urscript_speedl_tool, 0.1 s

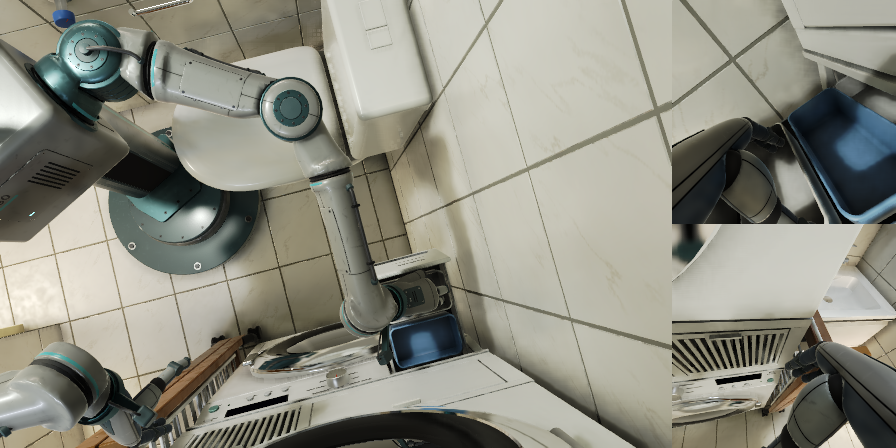R -246 727 -214, 40 90 15, -33 30 -89, 93, tips 15 -10 122, 21 103 119, 4 105 123, -13 105 119, -28 101 98. L 158 977 -97, 2 99 -10, -97 -1 -26, 93, tips 17 6 123, 23 -102 120, 6 -104 122, -9 -31 79, -18 -32 70. Camera 1306, 0 100 6, 100 0 0

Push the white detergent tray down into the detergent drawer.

speedl(in_tool([0.000, 0.000, 0.000, 0.00, 0.00, 0.00]), a=5) # right
rq_move(0) # right
set_thumb([0.000, 0.000, 0.000]) # right
set_index([0.000, 0.000, 0.000]) # right
set_middle([0.000, 0.000, 0.000]) # right
set_ring([0.000, 0.000, 0.000]) # right
set_little([0.000, 0.000, 0.000]) # right
speedl(in_tool([0.000, 0.000, 0.000, 0.00, 0.00, 0.00]), a=5) # left
rq_move(48) # left
set_thumb([0.000, -0.179, 0.010]) # left
set_index([0.000, 0.079, 0.013]) # left
set_middle([0.001, 0.109, 0.008]) # left
set_ring([0.001, 0.010, -0.027]) # left
set_little([0.005, 0.011, -0.023]) # left
